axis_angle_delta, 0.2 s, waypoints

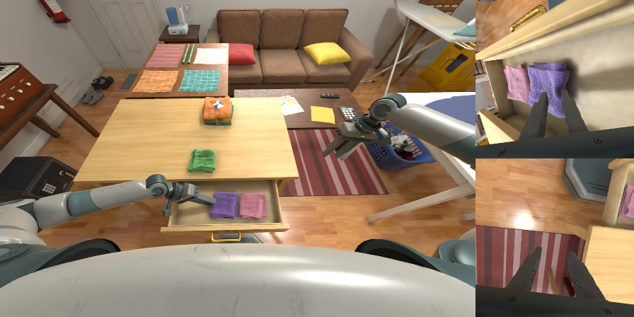R 517 -415 863, -1 18 -98, -1 98 18, 51. L 351 125 707, 0 -66 -75, 0 75 -66, 26. Base. Head 0 57. Camera 124 -1 1444, 54 0 -84, 0 -100 0

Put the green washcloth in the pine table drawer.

right position: 0.0 0.0 0.0; rotation: 0.97 0.03 -0.24 0.1
left position: 0.0 0.9 0.9; rotation: -0.75 0.40 -0.52 0.1
base: 0.0 0.0 0.0
head: 0.0 -0.1
